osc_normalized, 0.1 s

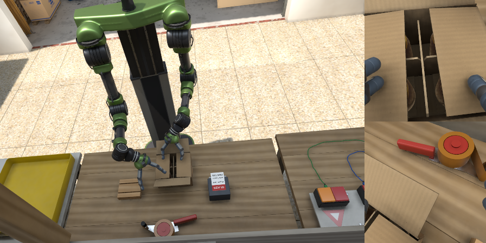R 596 -80 981, 63 31 -71, 44 -90 0, 126, tips 0 -75 146, 12 74 147, -12 74 146. L 439 43 913, 69 -18 -70, -32 -94 -8, 98, tips 0 58 146, 12 -57 147, -12 -55 147. Base. Camera 1327 104 2273, -65 3 -76, 18 98 -12

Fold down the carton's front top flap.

[0.143, 0.008, 0.000, 0.000, 0.001, 0.092, -1.00, 0.000, 0.000, 0.000, 0.000, 0.000, 0.000, 0.000, 0.000, 0.000, 0.000, 0.000, 0.000, 0.000, 0.000, 0.000, -0.51, 0.000, 0.000, 0.000, 0.000, 0.000, 0.000, 0.000, 0.000, 0.000, 0.000, 0.000, 0.000]
